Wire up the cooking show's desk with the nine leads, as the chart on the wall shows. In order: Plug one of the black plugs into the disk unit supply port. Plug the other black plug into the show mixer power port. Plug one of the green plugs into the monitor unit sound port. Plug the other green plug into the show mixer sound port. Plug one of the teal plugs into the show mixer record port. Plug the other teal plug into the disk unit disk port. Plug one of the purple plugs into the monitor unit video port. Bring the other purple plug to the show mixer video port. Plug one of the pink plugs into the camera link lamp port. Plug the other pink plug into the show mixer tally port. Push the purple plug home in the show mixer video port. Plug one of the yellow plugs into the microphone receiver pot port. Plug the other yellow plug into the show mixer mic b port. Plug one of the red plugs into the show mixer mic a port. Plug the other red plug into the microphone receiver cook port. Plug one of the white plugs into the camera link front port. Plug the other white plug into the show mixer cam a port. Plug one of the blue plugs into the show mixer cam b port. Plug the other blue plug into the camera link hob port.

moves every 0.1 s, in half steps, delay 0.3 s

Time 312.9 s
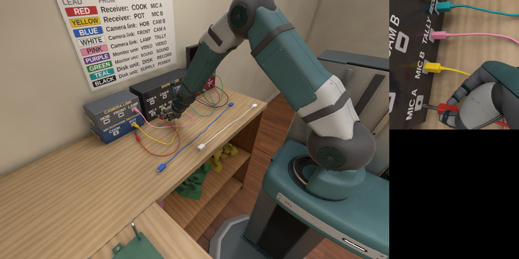C538 R454624432413547514546572552002t516535624i516559625m506545563e526512367

R499500503
R495504504495504498500m500500502
R493506505490506497500
R495504504
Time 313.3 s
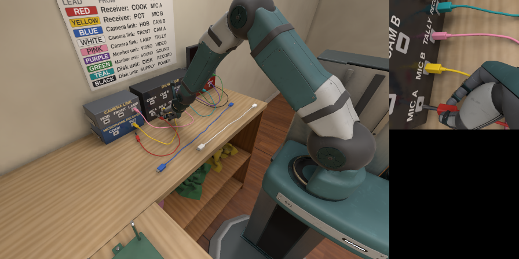C538 R454624432413546514546572552002t516534624i516559626m507545564e526512367

R497502503
R497500503
R495500504
R495500504501502502500
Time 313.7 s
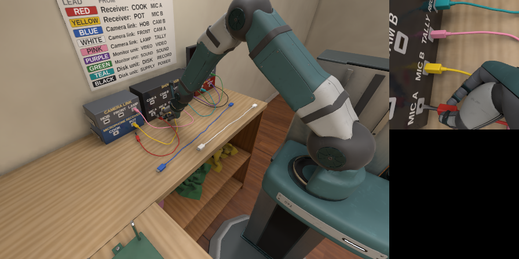C538 R453625433414548514549573548002t516534625i516559626m507544566e525514367

R497500503500504504500
R498500501500510511500
R497502499498516518500
R497504499498520522500
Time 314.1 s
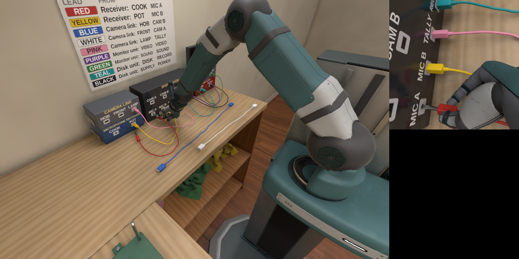C538 R452626434413548515548573548002t516534625i516559626m507544566e525514368

R499506498498520522500
R499504498498520522500
R501502497497516520500
hold
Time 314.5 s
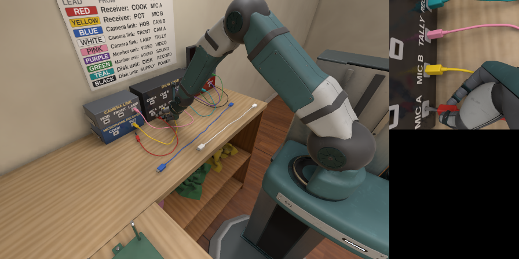C538 R451626434411538524545579542002t516534625i516559626m507544566e524515368

R500500500
hold
R500500500500500500500
R501500502t500509497i501491497
